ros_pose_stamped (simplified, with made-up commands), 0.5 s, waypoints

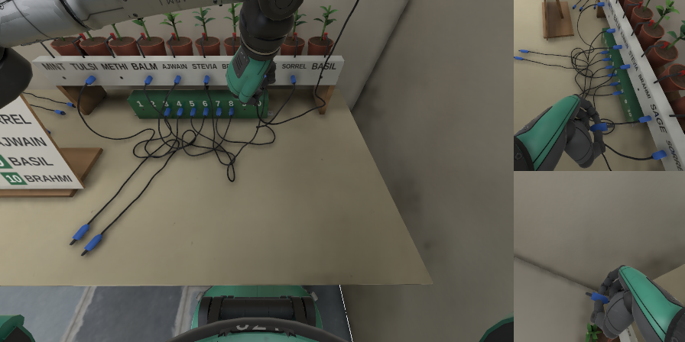R 651 -214 393, 90 -23 -36, -36 -87 -35, 2, tips 17 34 106, 18 57 108, 6 45 63, -10 43 56, -22 42 51. L 553 -7 185, 54 -42 -73, 6 -85 53, 1, tips 13 -35 106, 19 -56 108, 6 -45 62, -10 -43 55, -22 -42 51. Base. Head 0 43. Camera 173 0 406, 57 0 -82, 0 -100 0
right_pose: {position: {x: 0.6506, y: -0.2145, z: 0.3931}, orientation: {x: -0.784, y: 0.255, z: -0.564, w: 0.039}}
right_gripper: {position: 0.0016}
right_thumb: {thumb_x: 0.0175, thumb_y: 0.0340, thumb_z: 0.1062}
right_index: {index_x: 0.0184, index_y: 0.0567, index_z: 0.1082}
right_middle: {middle_x: 0.0065, middle_y: 0.0446, middle_z: 0.0628}
right_ring: {ring_x: -0.0105, ring_y: 0.0431, ring_z: 0.0558}
right_little: {little_x: -0.0220, little_y: 0.0419, little_z: 0.0510}
left_pose: {position: {x: 0.5531, y: -0.0071, z: 0.1845}, orientation: {x: 0.924, y: 0.104, z: 0.264, w: 0.257}}
left_gripper: {position: 0.0010}
left_thumb: {thumb_x: 0.0134, thumb_y: -0.0345, thumb_z: 0.1063}
left_index: {index_x: 0.0190, index_y: -0.0558, index_z: 0.1079}
left_middle: {middle_x: 0.0061, middle_y: -0.0452, middle_z: 0.0624}
left_ring: {ring_x: -0.0099, ring_y: -0.0432, ring_z: 0.0554}
left_little: {little_x: -0.0224, little_y: -0.0420, little_z: 0.0505}
base: {forward: 0.0000, left: 0.0000, turn_left: 0.000}
head: {pan: 0.001, tilt: 0.750}

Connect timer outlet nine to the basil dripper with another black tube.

right_pose: {position: {x: 0.6220, y: -0.2074, z: 0.4114}, orientation: {x: -0.816, y: 0.092, z: -0.569, w: -0.035}}
right_gripper: {position: 0.0000}
right_thumb: {thumb_x: 0.0205, thumb_y: 0.0537, thumb_z: 0.0945}
right_index: {index_x: 0.0226, index_y: 0.0381, index_z: 0.0952}
right_middle: {middle_x: 0.0065, middle_y: 0.0439, middle_z: 0.0633}
right_ring: {ring_x: -0.0107, ring_y: 0.0427, ring_z: 0.0558}
right_little: {little_x: -0.0213, little_y: 0.0410, little_z: 0.0516}
left_pose: {position: {x: 0.5889, y: 0.0172, z: 0.1081}, orientation: {x: 0.956, y: 0.084, z: 0.259, w: 0.106}}
left_gripper: {position: 0.0003}
left_thumb: {thumb_x: 0.0182, thumb_y: -0.0565, thumb_z: 0.0924}
left_index: {index_x: 0.0232, index_y: -0.0348, index_z: 0.0919}
left_middle: {middle_x: 0.0061, middle_y: -0.0449, middle_z: 0.0627}
left_ring: {ring_x: -0.0099, ring_y: -0.0434, ring_z: 0.0553}
left_little: {little_x: -0.0221, little_y: -0.0420, little_z: 0.0504}
